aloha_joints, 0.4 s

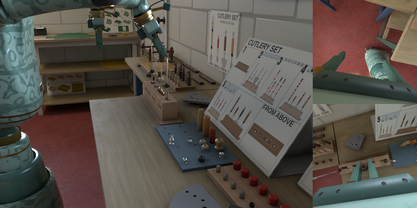R joints 107 26 -98 100 98 -93 -76, 574 -90 212, 46 0 -89, 0 -100 0, 18. L joints 134 69 -127 127 -111 96 -156, 387 317 190, 0 0 -100, 0 -100 0, 110. Torso joints 302. Base. Camera 295 -1134 402, 22 92 -33, 97 -24 -1
[2.346, 1.209, -2.225, 2.210, -1.945, 1.677, -2.729, 1.00, 1.867, 0.459, -1.706, 1.738, 1.703, -1.617, -1.320, 0.17, 0.302, 0.000, 0.000, 0.000]

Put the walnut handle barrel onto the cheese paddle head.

[2.346, 1.209, -2.225, 2.209, -1.945, 1.677, -2.729, 1.00, 1.794, 0.456, -1.729, 1.740, 1.602, -1.571, -1.307, 0.00, 0.302, 0.000, 0.000, 0.000]
